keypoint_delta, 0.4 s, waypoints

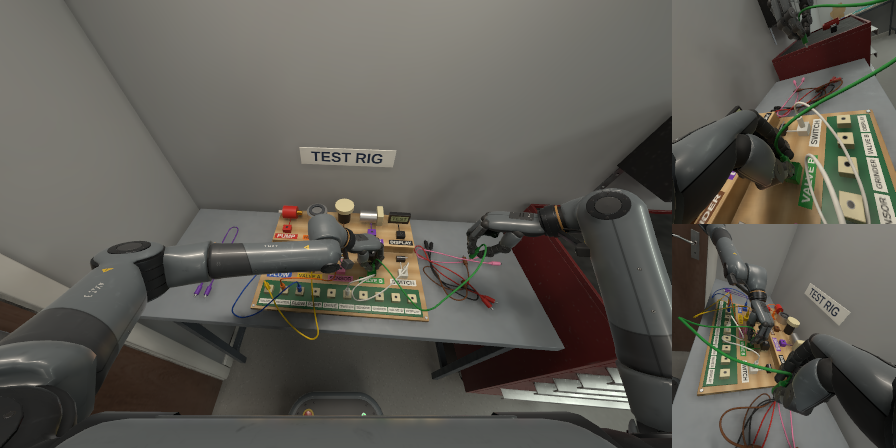R 347 454 315, -22 97 -9, -76 -11 64, 3, tips 16 35 123, 24 56 124, 6 53 124, -14 43 56. L 110 585 350, 22 96 -15, -85 11 -52, 3, tips 16 -36 123, 24 -56 125, 6 -56 124, -14 -43 56. Base. Head 0 49. Camera 645, 0 75 66, 100 0 0

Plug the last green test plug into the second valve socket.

R500500501497500502504501496t502513495i499489496m500498499r500500500 L500510503499499498492501493t504478491i499516493m500510495r500500501 B500500500
